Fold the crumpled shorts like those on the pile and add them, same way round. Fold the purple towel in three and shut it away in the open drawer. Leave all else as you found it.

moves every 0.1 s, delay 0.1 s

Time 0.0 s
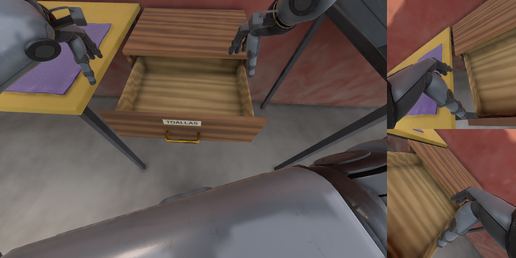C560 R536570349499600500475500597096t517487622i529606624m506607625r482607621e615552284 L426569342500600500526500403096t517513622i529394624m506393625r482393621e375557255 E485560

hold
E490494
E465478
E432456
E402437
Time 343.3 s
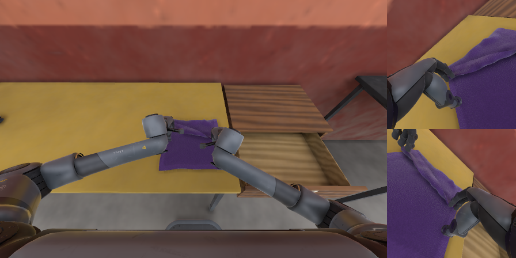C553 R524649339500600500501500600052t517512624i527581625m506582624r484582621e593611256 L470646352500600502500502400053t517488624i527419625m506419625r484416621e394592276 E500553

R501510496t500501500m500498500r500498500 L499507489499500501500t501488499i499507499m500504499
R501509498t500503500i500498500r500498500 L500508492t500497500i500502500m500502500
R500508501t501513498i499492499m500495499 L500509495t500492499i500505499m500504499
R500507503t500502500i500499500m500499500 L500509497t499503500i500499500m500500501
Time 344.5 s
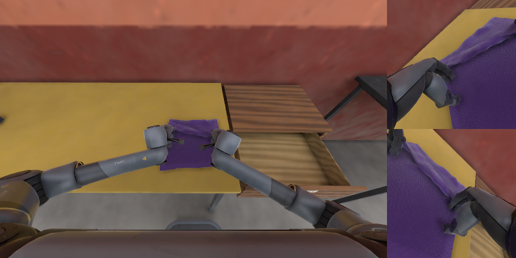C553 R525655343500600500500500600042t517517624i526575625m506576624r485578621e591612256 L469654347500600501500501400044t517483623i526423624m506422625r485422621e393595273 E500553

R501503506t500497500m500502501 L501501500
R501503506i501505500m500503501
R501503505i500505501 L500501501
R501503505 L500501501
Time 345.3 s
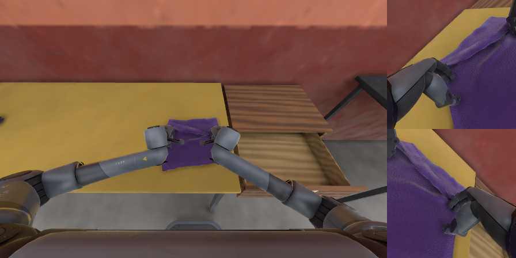C553 R525655347500600500500500600044t517516623i526577625m506577625r485578621e590612259 L470655347500600501500501400044t517483623i526423624m506422625r485422621e394595273 E500553

hold
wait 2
R500503501
R500502501499499499500 L500500501
R501501500 L500499501
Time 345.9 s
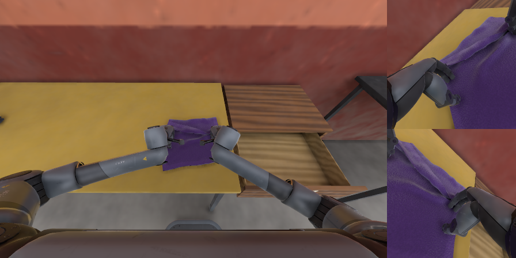C553 R525655347500600501500499600044t517516623i526578625m506577625r485578621e590612259 L470655347500600501500501400044t517483623i526423624m506422625r485422621e394595273 E500553

R501500500499499500500t499497501i500503500 L500498501499499499500
R501499501499498500500
R500499501499498500500m500502500 L501499500
R500499502499498500500t500501500m500501500r500498500 L501500500500499500500
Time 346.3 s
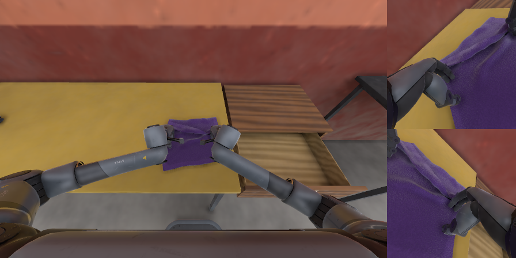C553 R525655347501600500498500600049t516514624i527580625m506579625r485578621e590611260 L470654347501600500500500400044t517483623i526423624m506422625r485422621e394595272 E500553

R500499503500498500500t501508499i500497500m500497499r500495500
R500500504500498500500t501514498i499492499m500495499 L500500500500498500500
R500500505500498500500t502520496i499489498m500493498
R500500506500498500500t501512498i499492499m500494499r500497500 L500500500500499500500
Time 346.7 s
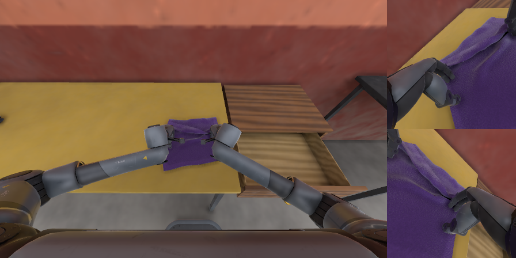C553 R525654348501600499495501600040t517520623i526577625m506577624r485574621e591611261 L470654347501600500502500400044t517483623i526423624m506422625r485422621e394595272 E500553

R500501507500498500500t500489501i500505501m500503501r500504500 L500500500500499500500
R499500509500498500500 L500500500500498500500
R499500510500498500500e501496509
R499501509500498500500i500503500r500502500 L499500500500499500500
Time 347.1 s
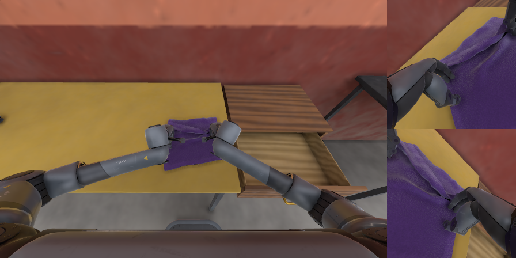C553 R525655351501600499492501600038t517521623i526575625m506576624r485576621e590610263 L470654347501600500504500400044t517483623i526423624m506422625r485422621e395596273 E500553

R500501508500498500500i500501500
R500500507 L500500500500499500500
R500500506500499501500
Ri500501500
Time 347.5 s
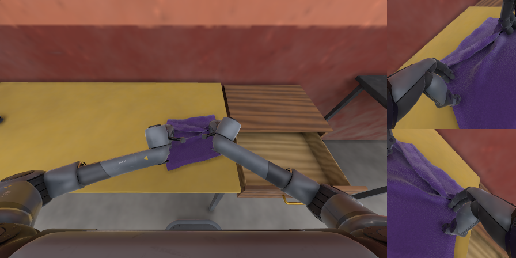C553 R525654355501600499490501599044t517516623i526577625m506577625r485577621e590608266 L470654347501600500506500400044t517483623i526423624m506422625r485422621e395596272 E500553

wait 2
R500501500
hold
R500501499
R500501498
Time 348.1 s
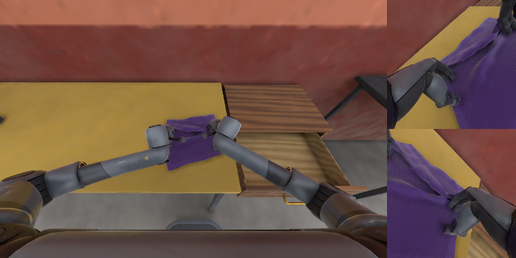C553 R524655356500600499489501599045t517516623i526577625m506577625r485577621e590608266 L470654347501600500506500400044t517483623i526423624m506422625r485422621e395596273 E500553

R500502496500501500500
R500501495
R500501493499502500500
R500502492
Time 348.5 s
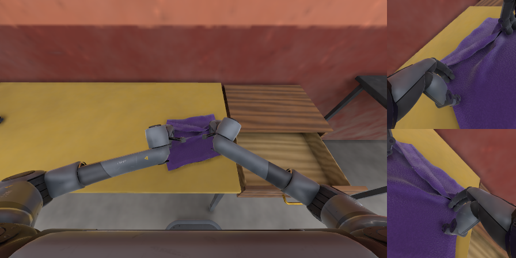C553 R524655355500600500490500599045t517516623i526578625m506578625r485577621e590609265 L470654347501600500506500400044t517483623i526423624m506422625r485422621e395596272 E500553

R500501491500502499500
R500501491500502499500
R500502490500502500500m500500499
R500502490500502500500
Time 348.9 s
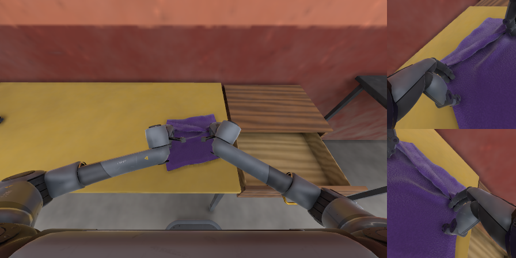C553 R524655351501600499493501600045t517516623i526578625m506578625r485577621e590610263 L470654347501600500506500400044t517483623i526423624m506422625r485422621e395596272 E500553

R500501490500502500500
R500501491500502500500t499500500i500499500m500499500
R500501491500502500500
R500501491499502500500m500499501
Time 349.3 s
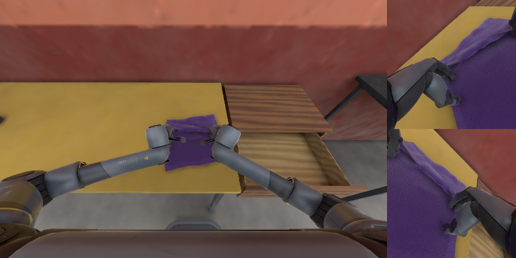C553 R524655347500600500496500600045t517516623i526578625m506578624r485577621e591611260 L470654347501600500506500400044t517483623i526423624m506422625r485422621e395596273 E500553

R500501490499502500500
R500501490500502500500
R500501491500502500500
R500502491500502500500i500499500
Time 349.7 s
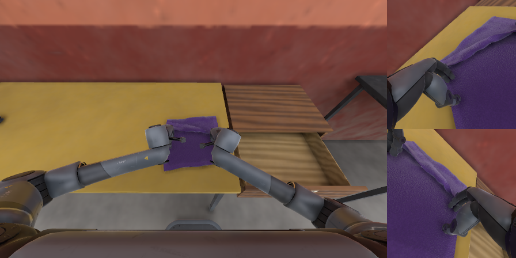C553 R524655343500600500499500600045t516516623i526578625m506578625r485577621e591612257 L470654347501600500506500400044t517483623i526423624m506422625r485422621e395596272 E500553

R500502491500502500500t501500501
R500501492
R500501494499501500500
R500501496
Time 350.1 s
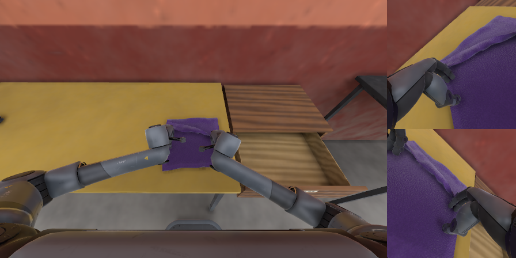C553 R524655340500600500502500600044t517517624i526577625m506577625r485577621e591612254 L470654347501600500506500400044t517483623i526423624m506422625r485422621e395596273 E500553

R500502497500501500500t500499500
hold
hold
hold
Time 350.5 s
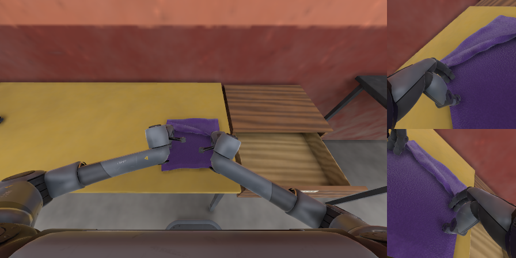C553 R524655339500600500503500600044t517517624i526577625m506577625r485577621e591613253 L470654347501600500506500400044t517483623i526423624m506422625r485422621e395596273 E500553

Rt500498499
R500499500
R500498500
R501498500
R500496500t500501500
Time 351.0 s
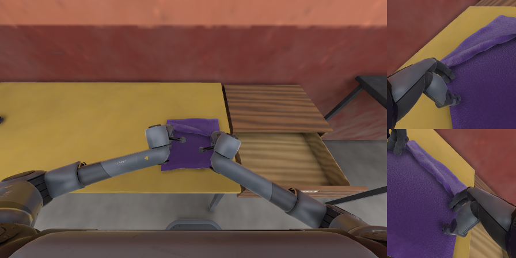C553 R524655338500600500503500600045t517515623i526577625m506577625r485577621e591613253 L470654347501600500506500400044t517483623i526423624m506422625r485422621e395596272 E500553

R500496500
hold
hold
hold
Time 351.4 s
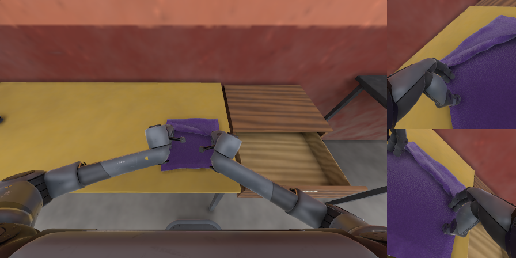C553 R525653338500600500503500600044t517516623i526577625m506577625r485577621e591613253 L470654347501600500506500400044t517483623i526423624m506422625r485422621e395596272 E500553

R500500502
R500500503
R500500505500499500500
R500500507 L500500500500501501500
R501500508
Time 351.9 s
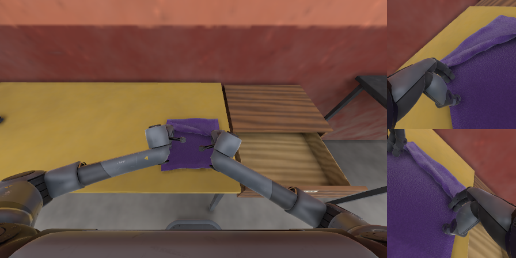C553 R525653340500600500502500600044t517516623i526577625m506577625r485577621e591612254 L470654347501600500506500400044t517483623i526423624m506422625r485422621e395596272 E500553

R501500508500499500500 L500500500500501500500
R501500508
R500500508 L500500499500501500500
R500500508500499500500
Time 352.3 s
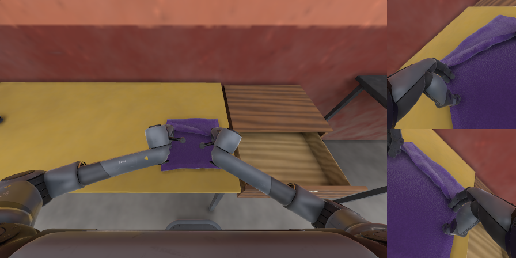C553 R525653343500600500501500600044t517516623i526577625m506577625r485577621e591612257 L470654347500600500505500400044t517483623i526423624m506422625r485422621e395596273 E500553

R501500508
R501500508 L501500500500501500500
R501500507
R501500505500499500500m500501500
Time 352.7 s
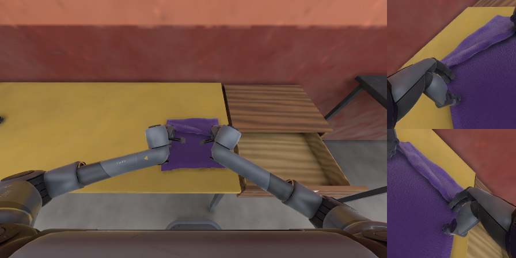C553 R525654347500600500500500600044t517516623i526577625m506577625r485577621e590612259 L470654347500600500503500400044t517483623i526423624m506422625r485422621e394596273 E500553

R500500504
hold
hold
hold
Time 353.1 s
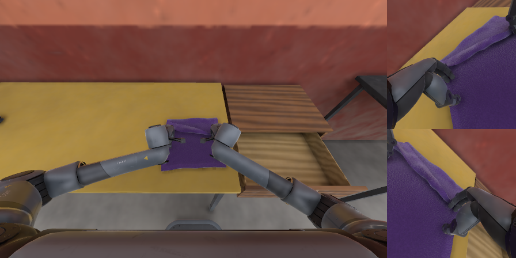C553 R525653349500600500499500600044t517516623i526577625m506578625r485577621e590611260 L470654347500600500503500400044t517483623i526423624m506422625r485422621e394595273 E500553

R501501501499499500500
R501501503499498500500 L500500499
R501500504500498501500 L500500499501500501500
R501500504500498501500 L500500499501499501500
L500500499500499500500
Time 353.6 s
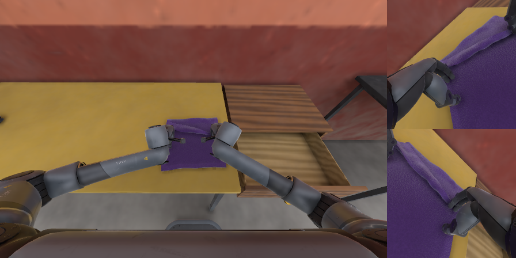C553 R525654350500600500497500600044t517516623i526577625m506578625r485577621e590611261 L470654347500600500503500400044t517483623i526423624m506422625r485422621e394596272 E500553

R500500501
hold
hold
hold
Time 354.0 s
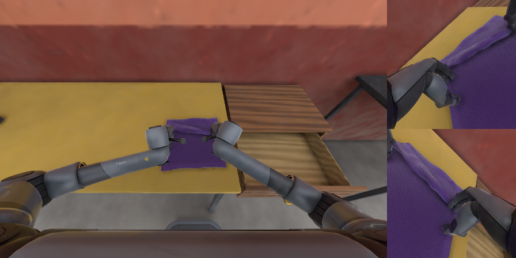C553 R526654350500600499496501600044t517516623i526577625m506578625r485577621e590611261 L470654346500600500504500400044t517483623i526423624m506422625r485422621e395596272 E500553

R500501500 L500501500
R500502500 L500502500
R500503499 L500503500
R500503499i500501500 L500503500
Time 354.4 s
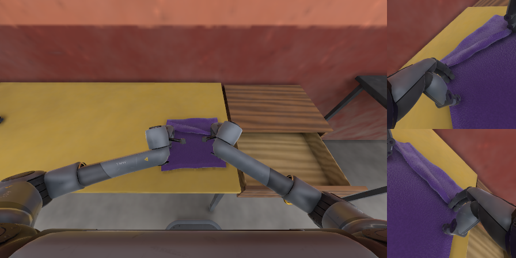C553 R526654350500600499496501600044t517516623i526577625m506578625r485577621e590611261 L470654346500600500504500400044t517483623i526423624m506422625r485422621e395596272 E500553

R500503500 L500503500
R500503500m500499500 L500503500
R500503500 L500503500
Rt500502500i500498500m500497500r500498500 L500503500t500498500i500502500m500503499r500502500
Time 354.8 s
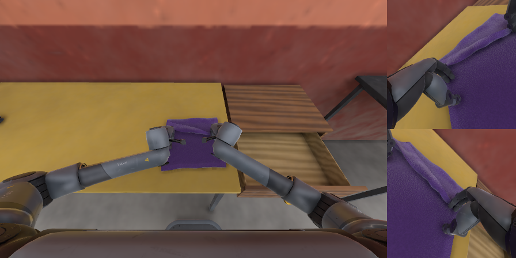C553 R526655350500600500496500600044t517516623i526577625m506578625r485577621e590611261 L470656347500600500504500400044t517483623i526423624m506422625r485422621e395596272 E500553

Rt500508500i500496500r501494500 L500503500t501493500i500503500r501506500
Rt501518498i499491499m500495499 L500503500t501486498i499507499m500505499
Rt502523495i499487497m500493498r500495500 Lt502481496i499510498m500506499r500505500
R500504499t501514497i499490498m500494499r500495500 L500503500t501487497i499508499r500504500
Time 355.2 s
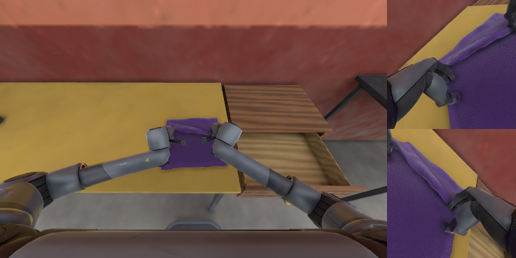C553 R525655350499600500496500600034t517523623i526573624m506575624r485573621e590611261 L470656347500600501504501400035t517478623i526426624m506425624r485427621e395597272 E500553

Rt500503499i500495499m500496500r500495500 Lt500496500i500503500r500504500
Rt499496502i500499501m500498501r500495500 Lt499503502i500500501m500502501r500504500
Rt499494502i500501501r500496500 L500503499t499505502r500504500
Rt499494502r500497500
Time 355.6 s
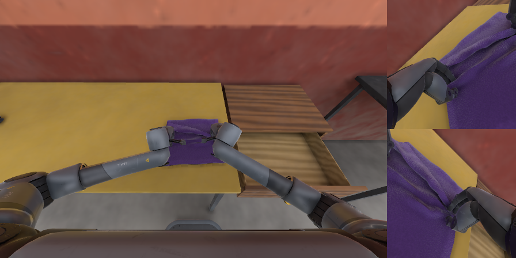C553 R525655350499600500496500600015t518535621i525565623m506569623r486567621e590611261 L470656347500600501504501400019t518467621i525433623m506430623r486432621e395597272 E500553

Ri500501501m500499501r500497500 Lt500504501m500501501r500503500
Rt500497501 Lt500503501
Rt500496501i500503501m500501501r500501500 Lt500504501i500498501r500499500
Rt500493501i501505501m500503501r499506500 Lt500506501i500496501m500498500r500495500
Rt500492501i501507501m500504501r499509500 L500503499t500508501i500495501m500496500r499492500
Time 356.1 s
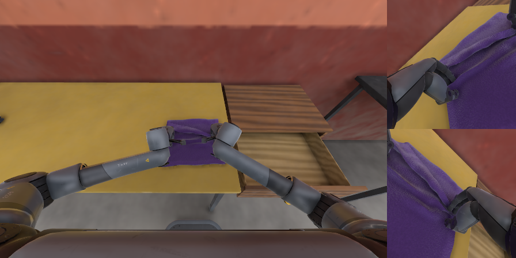C553 R525655350499600500496500600020t517529623i525565624m506568624r486563621e590611261 L470656347500600501504501400022t517471623i525433624m506431624r486436621e395597272 E500553

Rt500493501i501507501m500505501 Li500495500
Rt500494500i501506500 Lt499506501i500495501m500497501
R501504501t500495500i501505500m500504500 Lt499505501m500497501
Ri500505500 Li500497500
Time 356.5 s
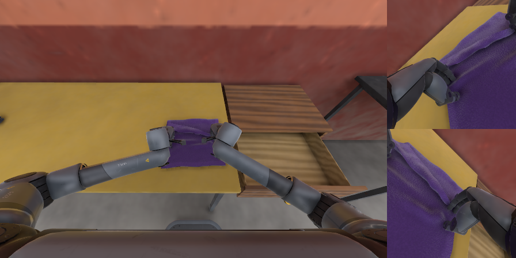C553 R525655350499600500496500600032t517522624i526571624m506571624r485572621e590611261 L470656347500600501504501400032t517477623i526429624m506429624r485428621e395597272 E500553

Rt500501500i500500501m500499500r500498500 Lt500499500i500501500m500501500r500502500
Rt500509499i500497500r500495500 Lt500494499i500503500m500501500r501506500
Rt501519496i499491498m500495499 Lt501489498i500506499m500503499
R501503500t502528492i499486496m500492498 Lt501484496i499508498m500504499
